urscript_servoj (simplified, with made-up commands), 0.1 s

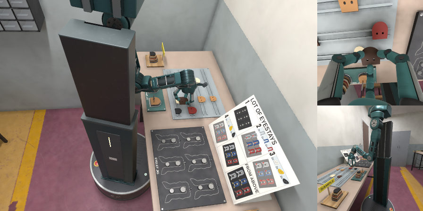R joints 90 5 116 39 -103 122, 150 -329 78, 0 -1 -100, -96 28 0, 38, tips 0 -25 152, 25 14 152, -25 14 152. Torso joints 776. Base. Camera -618 -240 979, 60 4 -80, 19 -98 10
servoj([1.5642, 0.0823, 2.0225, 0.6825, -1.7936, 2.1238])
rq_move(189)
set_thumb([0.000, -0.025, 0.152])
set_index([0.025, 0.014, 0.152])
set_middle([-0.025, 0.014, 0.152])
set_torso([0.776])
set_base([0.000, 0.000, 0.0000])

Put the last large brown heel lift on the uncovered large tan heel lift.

servoj([1.5728, -0.0611, 2.2098, 0.6921, -1.8397, 2.1525])
rq_move(215)
set_thumb([0.000, -0.016, 0.148])
set_index([0.013, 0.007, 0.148])
set_middle([-0.013, 0.007, 0.147])
set_base([0.000, 0.000, 0.0002])
